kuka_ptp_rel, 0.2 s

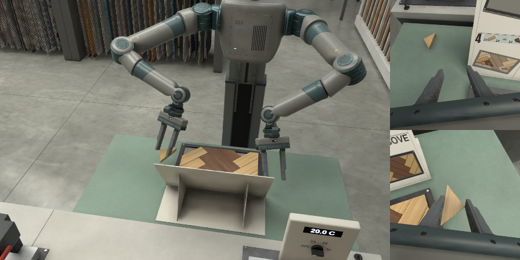R joints 78 51 -107 118 -141 78 108, 604 -328 930, 45 -23 -86, -46 -89 0, 53. L joints 91 23 -126 103 -139 68 119, 696 160 931, 58 18 -80, 29 -96 0, 58. Torso joints 834. Base. Camera 1749 7 1953, -78 -13 -61, -17 99 0

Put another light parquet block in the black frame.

R: PTP_REL {A1 -1.86, A2 -3.65, A3 0.34, A4 4.36, A5 0.00, A6 8.00, A7 10.30}
R: GRIP(47.2)
L: PTP_REL {A1 -0.31, A2 4.36, A3 0.65, A4 -5.23, A5 1.33, A6 -9.09, A7 -11.95}
SET_torso({t1 2.3})
